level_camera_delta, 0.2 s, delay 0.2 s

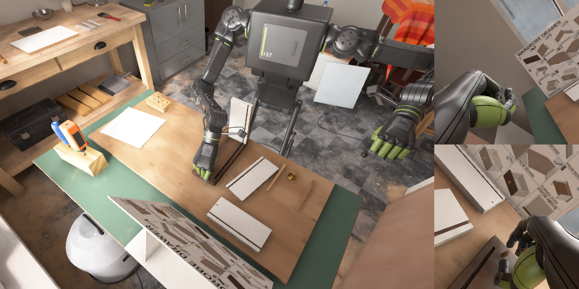R -19 738 506, -3 100 -7, -32 -8 -94, 11, tips 18 28 107, 18 64 107, 7 44 69, -10 42 60, -22 41 54. L 405 489 382, -33 86 -39, 56 51 66, 0, tips 35 -65 102, 20 -42 64, 5 -40 64, -10 -38 59, -22 -38 55. Base. Camera 1594, 1 74 67, 100 -1 0

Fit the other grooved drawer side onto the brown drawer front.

R500459498500500500498t500502499i500500500m500499504r500498505l501499503 L500500500500500500500t500500500i500500500m500500500r500500501l500501500 B500500500
